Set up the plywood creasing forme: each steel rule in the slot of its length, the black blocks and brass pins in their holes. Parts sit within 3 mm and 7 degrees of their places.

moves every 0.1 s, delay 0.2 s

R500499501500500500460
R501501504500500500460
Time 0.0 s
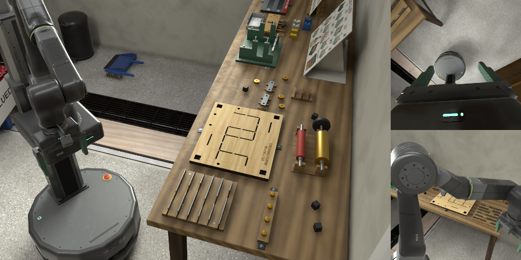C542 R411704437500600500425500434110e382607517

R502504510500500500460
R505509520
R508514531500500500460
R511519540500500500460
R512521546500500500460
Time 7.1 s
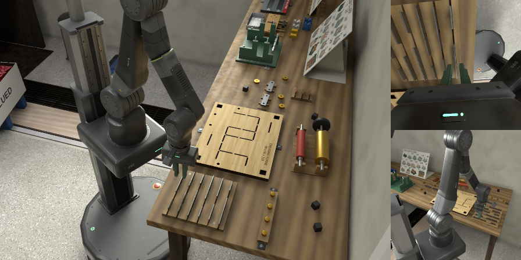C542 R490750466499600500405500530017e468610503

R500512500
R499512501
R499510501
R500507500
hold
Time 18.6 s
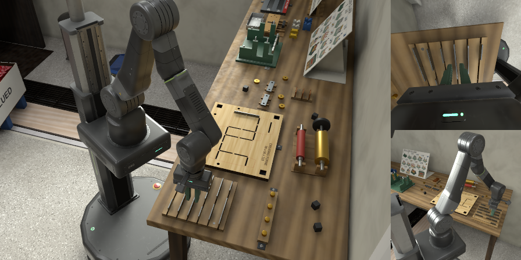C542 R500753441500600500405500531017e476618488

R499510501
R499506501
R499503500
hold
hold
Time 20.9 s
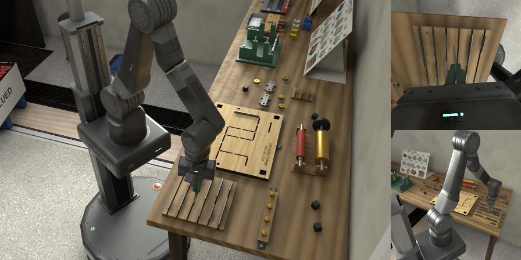C542 R506747451499600500401499511002e475614498

R520500540500482500500
R521500540501482500500
R521499540501482500500
R520499540500482500500
R520499540500481499500
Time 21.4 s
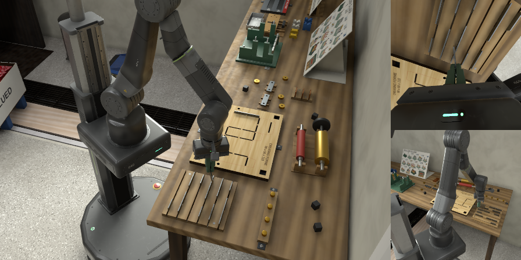C542 R517747473499600500403499475002e478612509

R520499539501481499500
R520500539501482500500
R521500539501482500500
R521499540501482500500
R520499540500482500500
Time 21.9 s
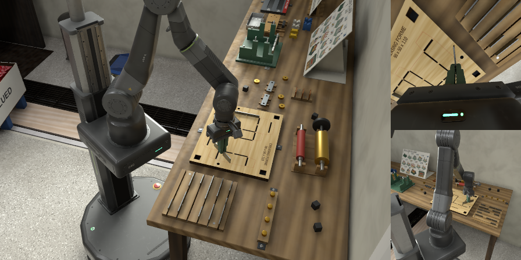C542 R529747495500600499418499443002e481613520

R520500539500482499500
R520500539501482499500
R520499539501482500500
R519499537501482500500
R517502532501482500500
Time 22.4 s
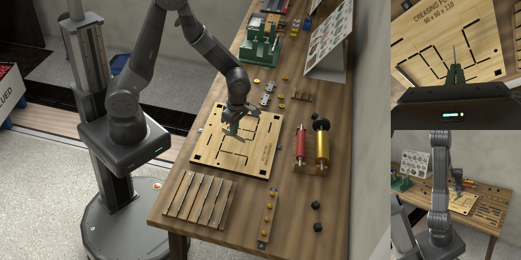C542 R540747518500600499442499418002e486615531

R513505526500484500500
R509508518500488500500
R505509511501493499500
R502506504501497499500
R499502501500499500500
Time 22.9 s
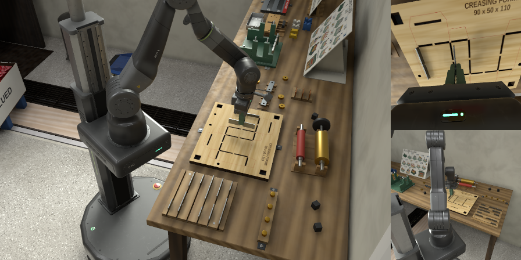C542 R548750532500600499468499405002e492619537

hold
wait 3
R499499499
R499499498
hold
hold
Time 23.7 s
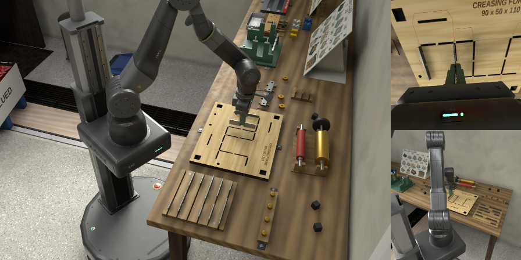C542 R549751533500600500469500405002e492619537

hold
R499503500
R499507500
R499509500
R499508499
R499508499
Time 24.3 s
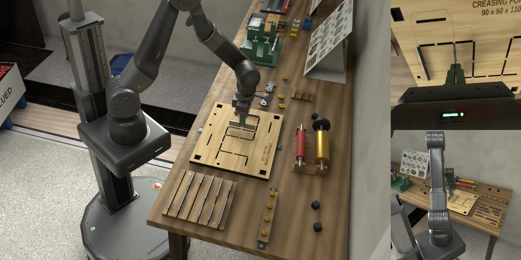C542 R549753533500600500469500405002e494620538

R499507500
R499507500
R499506500
hold
hold
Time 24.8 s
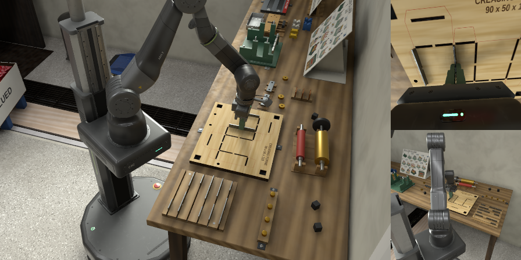C542 R548758533500600500469500405002e497622538

R499501499500500500515
hold
hold
hold
hold
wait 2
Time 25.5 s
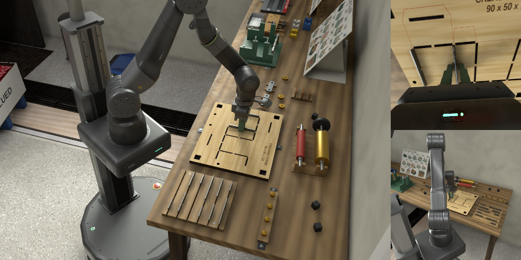C542 R548759533500600500469500405017e498623538

hold
R499493500
R499486499500501500500
R497480495500504500500
R495478490500508500500
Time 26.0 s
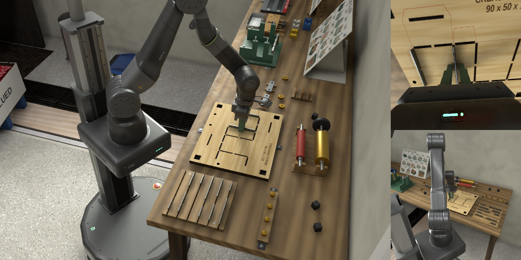C542 R548757533500600500469500405017e495621538

R492484484500513500500
R490493479500517500500
R487499473500519500500
R484500467500519500500
R483500465500519500500
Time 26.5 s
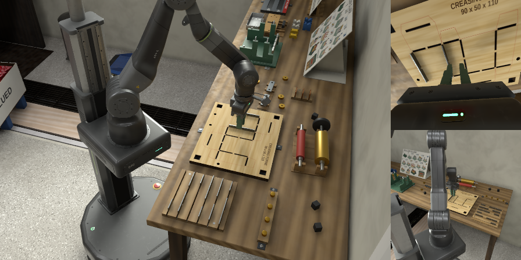C542 R545749525500600500448500414017e489617532

R483499465500519500500
R483499465499519500500
R483499465499519500500
R483500465500519500500
R483500464500519500500
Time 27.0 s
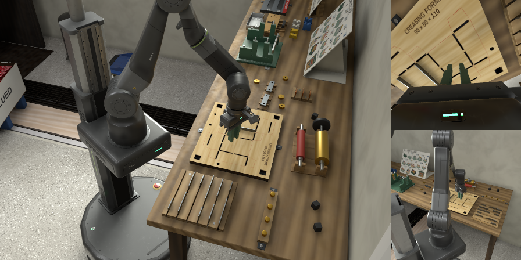C542 R536749505500600500421500439017e485615523

R483499464499518500500
R483499465499518500500
R483500465500519500500
R483500465500519500500
R483499465499519500500
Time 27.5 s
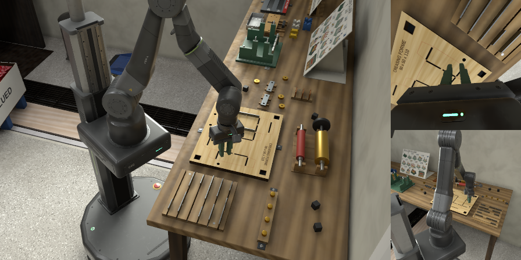C542 R527749486500600500404500471017e483614513

R484499465499519500500
R484500466500519500500
R485500469500518500500
R487499474499518500500
R490500479499517500500
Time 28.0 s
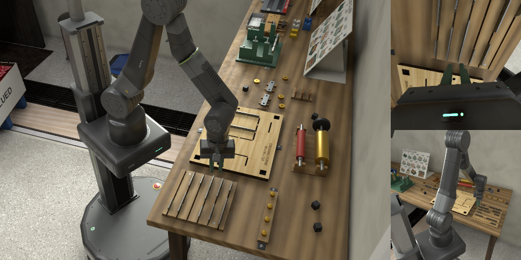C542 R518749466500600501400500508017e480615503

R493503486500512500500
R496505492500507501500
R498503497499504500500
R499500500
R499499501500500500500
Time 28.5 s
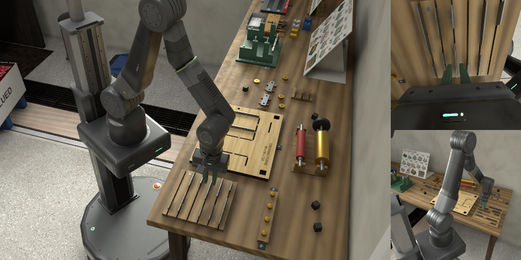C542 R514751458499600500405499530017e481616498

hold
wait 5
R499499501
hold
hold
R499505501
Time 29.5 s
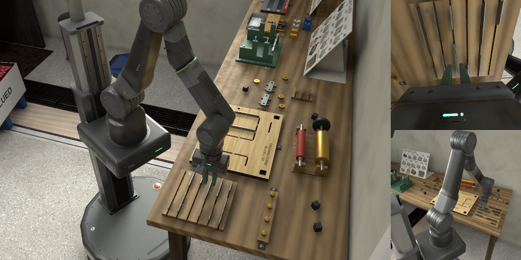C542 R514751458500600500405500531017e480616498

R499510501
R499512501
R499512500
R499509500
R499506500
R499503501
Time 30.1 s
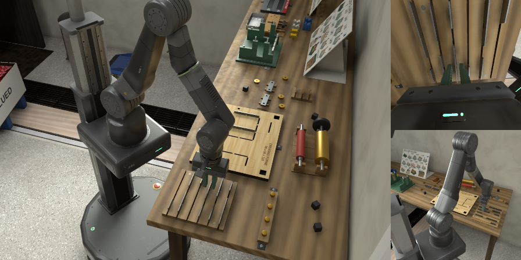C542 R514756458500600500405500531017e485619496

hold
hold
R500499500500500500483
hold
hold
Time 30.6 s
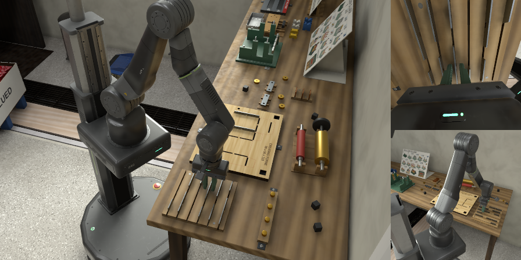C542 R514758458500600500405500531017e485619495

hold
hold
hold
hold
hold
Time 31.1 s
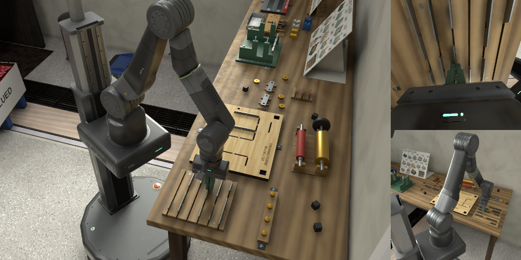C542 R514758458500600500405500531002e485619495

R499494501
R499487501
R499479501500499500500
R500475503500497500500
R502481506500493500500
R504490510500488500500
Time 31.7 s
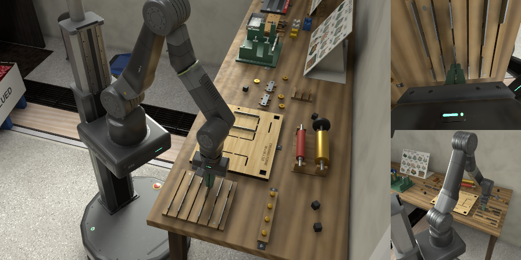C542 R514751458500600500405500530002e480615499

R507497515500484500500
R509499520500483500500
R511499525500482500500
R512499528500481499500
R513500529500482499500
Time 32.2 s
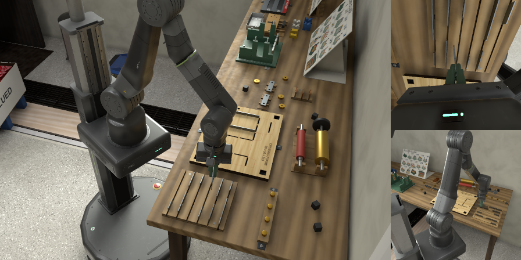C542 R518747466499600500400499504002e479614505

R514500530501482500500
R514499530501482500500
R513499530500482500500
R513499530500482500500
R513500530500482500500
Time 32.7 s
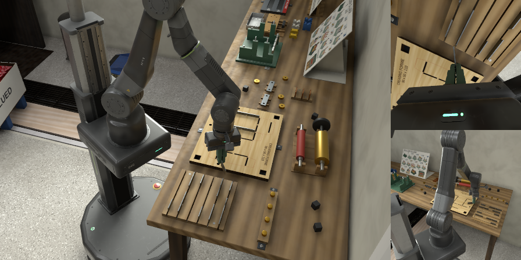C542 R526747482500600500405500469002e481613514

R513500529501482500500
R514499529501482499500
R514499529500482499500
R513499530500481500500
R513499530501481500500
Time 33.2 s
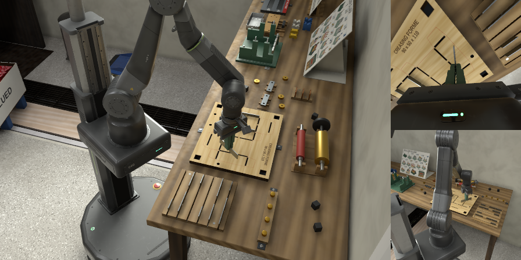C542 R534747499500600499422500438002e484614522

R513499529501482500500
R513499527500482500500
R511500524500482500500
R508502519501483499500
R506505514501484499500
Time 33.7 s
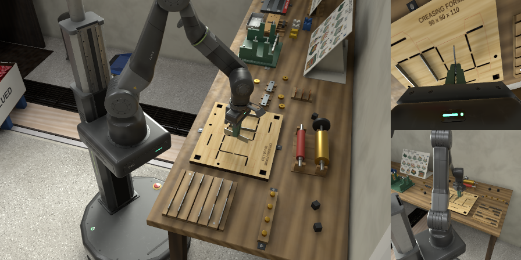C542 R542747515500600499449499414002e487615529

R504508509500488500500
R502510506500493500500
R500507503
hold
R499499499500500500500
